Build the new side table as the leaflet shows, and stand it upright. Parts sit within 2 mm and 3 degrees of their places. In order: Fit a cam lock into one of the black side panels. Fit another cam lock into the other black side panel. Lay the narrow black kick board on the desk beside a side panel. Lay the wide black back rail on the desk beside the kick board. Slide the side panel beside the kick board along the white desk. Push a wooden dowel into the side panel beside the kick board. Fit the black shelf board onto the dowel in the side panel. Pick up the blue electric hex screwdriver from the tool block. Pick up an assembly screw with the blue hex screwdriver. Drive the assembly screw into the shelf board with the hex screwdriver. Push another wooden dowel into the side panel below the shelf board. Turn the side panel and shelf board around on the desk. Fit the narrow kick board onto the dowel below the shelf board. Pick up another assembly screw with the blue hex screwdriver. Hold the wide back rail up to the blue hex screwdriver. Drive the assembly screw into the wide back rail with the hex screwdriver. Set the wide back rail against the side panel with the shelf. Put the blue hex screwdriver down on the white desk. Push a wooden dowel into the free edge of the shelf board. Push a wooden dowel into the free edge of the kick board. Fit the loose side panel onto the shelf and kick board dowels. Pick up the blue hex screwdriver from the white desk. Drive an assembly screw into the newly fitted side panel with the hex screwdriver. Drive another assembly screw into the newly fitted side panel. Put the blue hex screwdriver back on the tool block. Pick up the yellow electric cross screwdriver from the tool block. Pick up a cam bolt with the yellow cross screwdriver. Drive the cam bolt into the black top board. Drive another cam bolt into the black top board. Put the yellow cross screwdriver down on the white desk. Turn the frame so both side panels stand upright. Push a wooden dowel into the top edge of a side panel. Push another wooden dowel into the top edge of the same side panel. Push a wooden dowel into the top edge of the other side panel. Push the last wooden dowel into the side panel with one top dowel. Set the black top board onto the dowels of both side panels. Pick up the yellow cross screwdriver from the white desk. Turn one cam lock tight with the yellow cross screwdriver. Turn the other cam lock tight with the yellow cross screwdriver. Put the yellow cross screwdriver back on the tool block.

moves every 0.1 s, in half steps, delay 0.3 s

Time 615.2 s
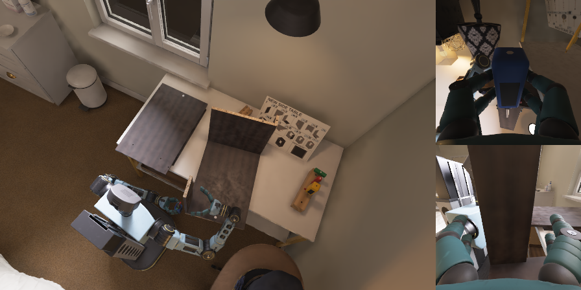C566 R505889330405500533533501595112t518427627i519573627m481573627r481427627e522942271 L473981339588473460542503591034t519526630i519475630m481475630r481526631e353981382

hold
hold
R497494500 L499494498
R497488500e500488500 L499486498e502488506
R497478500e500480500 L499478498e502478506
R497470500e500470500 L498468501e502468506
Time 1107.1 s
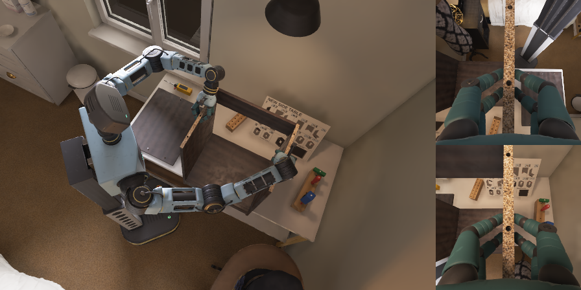C566 R598792359525582551590500456007t519489629i519512630m481512631r481488630e516776307 L504792406476584451410499544007t518512629i519489631m481489630r481512631e448764464

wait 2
R490496501t500530480i500458465m500456463r500543464 Lt500470482i500543463m500542464r500456463
Rt500513494i500481490m500480490r500520490 Lt500488495i500520490m500520490r500479490
Rt500499500i500501500m500501500r500499500 L490500498t500501500i500499500m500499500r500501500
Rt500497500i500503500m500503500r500497500 Lt500503500i500497500m500497500r500503500
Rt500495500i500504500m500504500r500495500 Lt500505500i500496500m500496500r500505500
Rt500485501i500513500m500514500r500485500 Lt500515501i500486500m500486500r500516500
Rt500487501i500514499m500515499r500487500 Lt500512501i500484499m500485499r500514500
Ri500510500m500510499 Li500489500m500489500r500510500
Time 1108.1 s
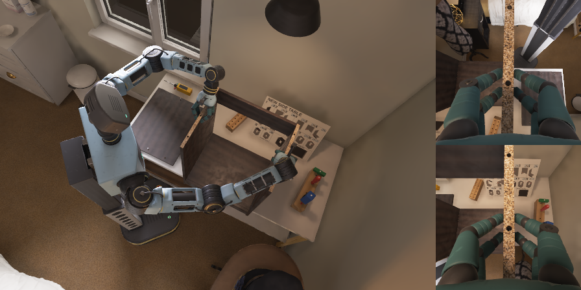C566 R598792359525582552590500456013t519487630i519516631m481515631r481486631e516776307 L504792406476584451410500544012t518514630i519485631m481485631r481514631e449764464

Ri500503500m500503499r500496500 Li500496500m500497500
hold
Rm500499500 L497498500i500501500
R493494504 L496490498
R491484508503500500500 L496482498
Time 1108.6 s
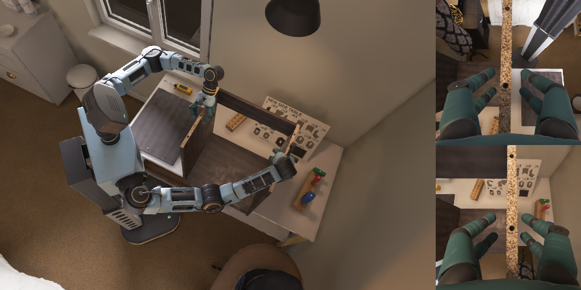C566 R597791359525582552590500456040t519473631i519529631m481529631r481473631e516776308 L504792406476584451410500544040t518527631i519471631m481471631r481528631e449764464

R489468509 L497466500
R492454506 L497452500
R494438502 L497436500
R496428498 L496428498
R496428498 L496430498
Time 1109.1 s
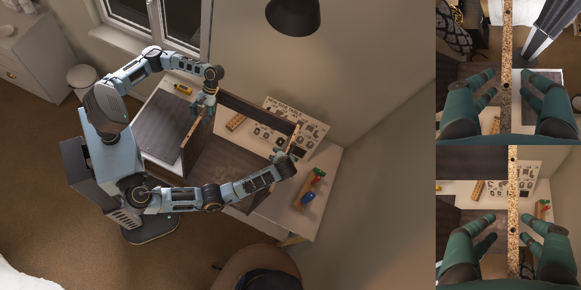C566 R596790360525581552590500456040t519472631i519528631m481528630r481472631e516775308 L504790406476584451410500544040t518527631i519471631m481472631r481528631e449763463

R496440498 L496442498
R494460500 L497462500
L497480500
L497492500
hold
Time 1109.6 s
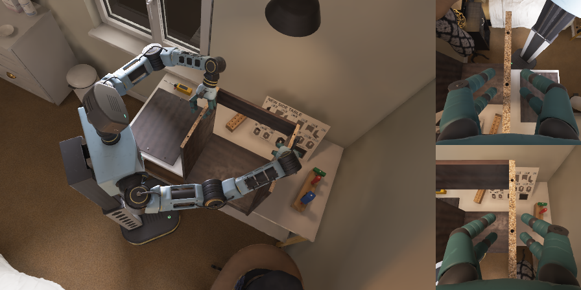C566 R597777360525581553590501456040t519472631i519528631m481528630r481472631e517766310 L504776406476584451410500544040t518527631i519471631m481472631r481529631e451757462

hold
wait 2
L494500500
hold
R496498498 L494500500
hold
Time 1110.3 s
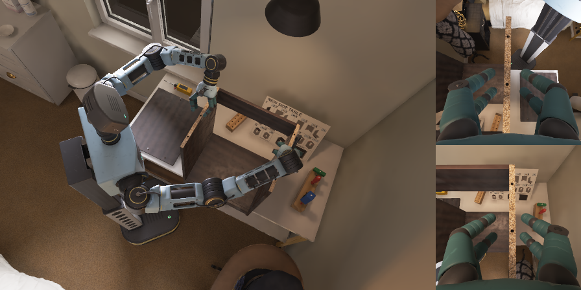C566 R596774360525581553590501456040t519472631i519528631m481528630r481472631e517764310 L504774406476584451410500544040t518527631i519471631m481472631r481529631e451756461

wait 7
R489492478506498498500 L500494518500490500500t501491501i500510500m500509500r500490500
R483484452512498495500 L504490539501482502500t501489501i500512500m500512500r500487500
R473474418520496493500 L506486566501470502500t500495500i500506500m500506500r500494500
R467468395526496491500 L508484582501462502500t500489496i500518494m500518494r500482494e465486530
R458468378532494489500 L507484596503454503500t500497500i500504500m500504500r500496500
R452472371535494486500 L507484601503452503500t500488495i500517493m500517493r500482492
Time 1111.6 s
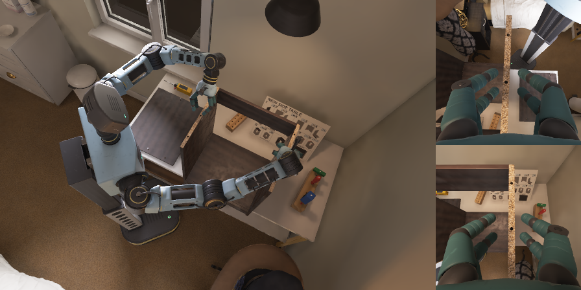C566 R596773357525580555590501457040t519472631i519528631m481528631r481472631e517767308 L504774408478584450408499540026t519521631i519478631m481478631r481522632e450756462

R444484367538494483500 L504486604503450503500t500502501i500497502m500497502r500502501
R436498371539494481500 L504488604503450503500i500495502m500495502r500506502
R424522381539494478500 L502492602503450503500t500506503
R414542394535494476500 L498496601503450503500m500496502
R407566414526496478500e404612445 L495498600503450503500i500498501
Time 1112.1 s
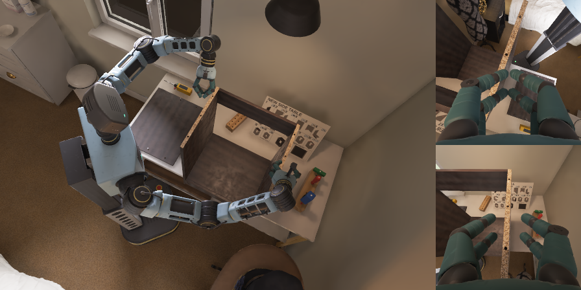C566 R588767334530563571592502460040t519472631i519528631m481528631r481472631e513782291 L506771427492584446401497511001t519510628i519493627m481492628r481507627e441754469

R404582435515496480500e395604455 L493502600505450503500
R404594458503494482500 L490504597505450503500
R407602473493494485500 L487506597505450503500
R409608485485492489500 L486510595503450503500
R410612492477492491500 L483512595503450503500e455500514
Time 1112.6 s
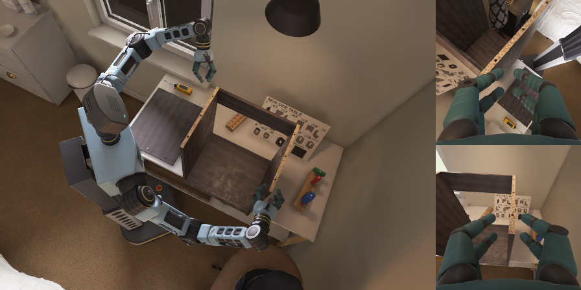C566 R572776314537541584592496462040t519472631i519528631m481528631r481472631e496805279 L507770448509585447403495475015t519516631i519485631m481485631r481515631e432755474

R412612498469490494500 L481514592503450503500e455496514
R412612501463490497500 L476516590504450502500
R412610501459490498500 L475518589504450502500
R415610501455490499500 L474524587503450503500
R418604501453488500500 L471526587503450503500
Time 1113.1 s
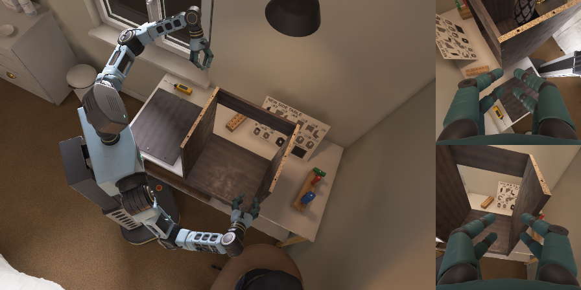C566 R554798310537546581593483467040t519472631i519528631m481528631r481472631e474820277 L505772468524586455418493443015t519516631i519484631m481485631r481516631e423755478

R422600500452488501500 L470528585504450505500
R425594498452488501500 L466532584505450503500
R426590496453488503500 L464534582505450503500
R427586494453488503500 L460536580504450502500
R430582491453488503500 L459538579503450503500
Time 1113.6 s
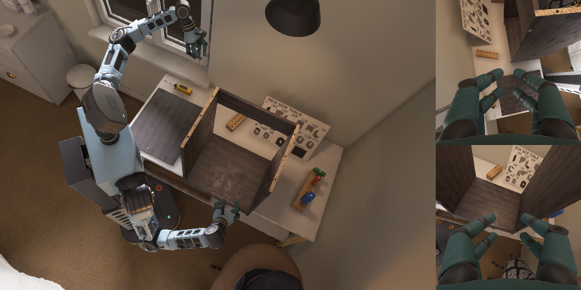C566 R537820310534568565594473480040t519472631i519528631m481528631r481472631e454823275 L500777486536587467443493418015t519516631i519484631m481485631r481516631e413756480

R431580490453488503500 L456540578503450503500
R433578488453490503500 L455542577503450503500
R434576487453490506500 L452546577504450505500
R435574484453490506500 L451550575504450505500
R433572483453488506500 L448554575504450505500
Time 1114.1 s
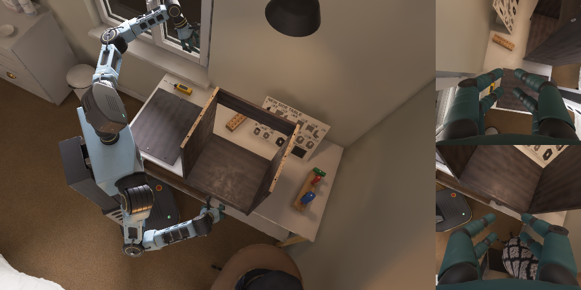C566 R523839309528586541595470497040t519472631i519528631m481528631r481472631e438821271 L493785504543589483475493403015t519516631i519484631m481485631r481516631e404758481

R434570480454488504500 L447556573504450502500
R434568477454488504500 L443558572504450502500
R433568476453488506500 L438560570504450502500
R433566473453488506500 L437562568504450505500
R433566470453488506500 L434564568504450505500
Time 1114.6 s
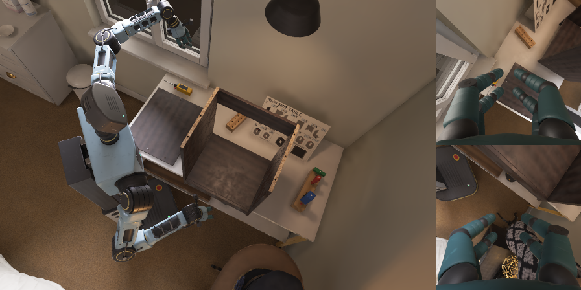C566 R509855306524596512596475514040t519472631i519528631m481528631r481472631e429815266 L483795520543590500511495401015t519516631i519484631m481485631r481516631e395760480

R433566467454488507500 L433568567504450505500
R434564464454488507500 L432570565503450503500
R435562463455488506500 L431570563503452503500
R438556463458490506500 L434568558503454503500
R447546468465492505500 L443558548504462502500
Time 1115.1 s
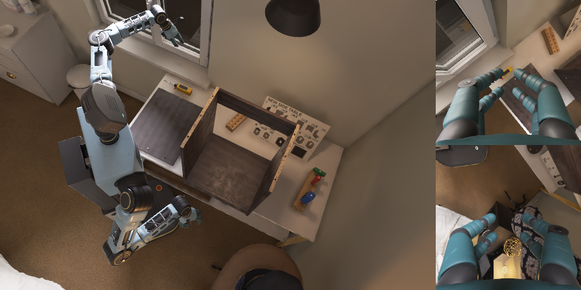C566 R496868300521596481595485529040t519472631i519528631m481528631r481472631e425811262 L470809535538591516545497411015t519516631i519484631m481485631r481516631e389761479

R457536473473494505500 L454546536504470502500
R475522482 L471526522504482502500
R487512490 L485512507
hold
hold
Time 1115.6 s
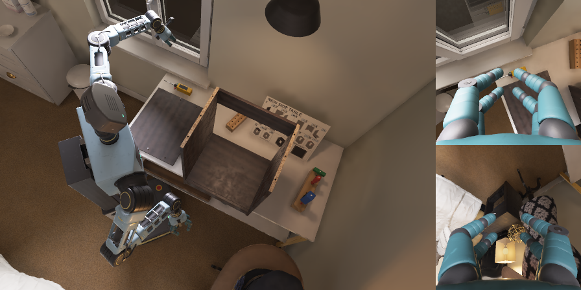C566 R484879293519588457593498538040t519472631i519528631m481528631r481472631e424810262 L458822548530591528569499428015t519516631i519484631m481485631r481516631e387763479

L499498498500500500500
L499498498
hold
hold
hold
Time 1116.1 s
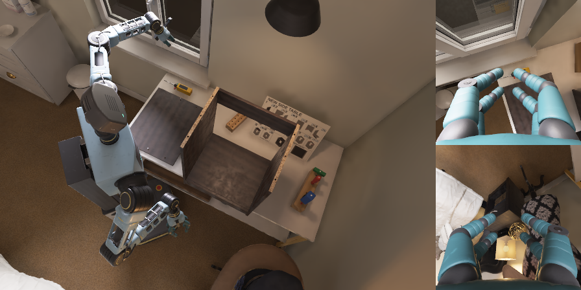C566 R482881291519587454592500538040t519472631i519528631m481528631r481472631e423810262 L456824549528591530572500431015t519516631i519484631m481485631r481516631e387763478

hold
R503502495 L500496494
L502496493
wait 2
R500500497 L500498497
hold
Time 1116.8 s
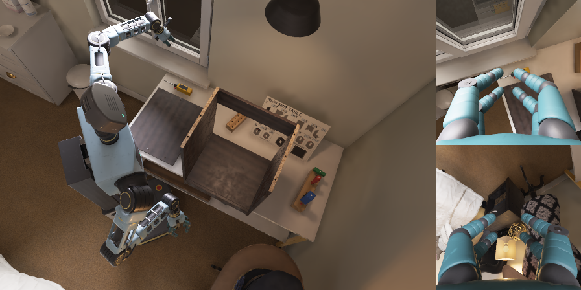C566 R483881291519587454592500538040t519472631i519528631m481528631r481472631e424810262 L456824549528591530572500431015t519516631i519484631m481485631r481516631e387763478

hold
B500500499
B502500492
B505499480
B509498465
B513497452
B516496441
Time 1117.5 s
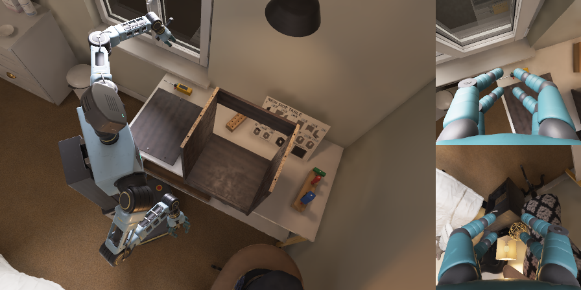C566 R482881290518587454593500537040t519472631i519528631m481528631r481472631e423810262 L459824548529591529571500430015t519516631i519484631m481485631r481516631e388763479

B518496432
B520495425
B521495421
B521495420
B520495422
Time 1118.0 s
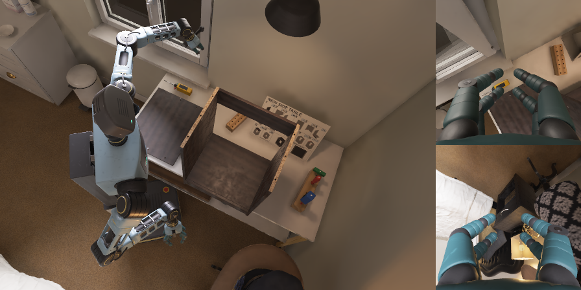C566 R477881278509587451598500518040t519472631i519528631m481528631r481472631e414810262 L505824536534591523556500417015t519516631i519484631m481485631r481516631e418763481

B519495427
B517495434
B515496443
B512497454
B508499468
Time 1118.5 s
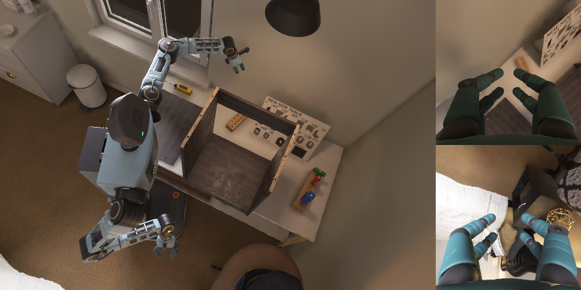C566 R466881264495587451600500491040t519472631i519528631m481528631r481472631e401810265 L562824504539591513532500405015t519516631i519484631m481485631r481516631e464763475

B505499482
hold
hold
hold
hold
